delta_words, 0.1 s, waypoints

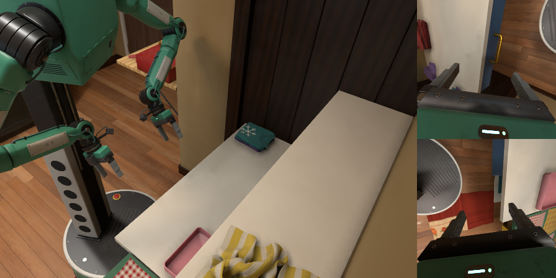R -358 904 821, 42 89 -21, 79 -46 -40, 90. L -138 903 1050, 48 79 -38, -60 61 52, 110. Base. Camera 1812, 2 66 75, 100 -3 0

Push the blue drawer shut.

done
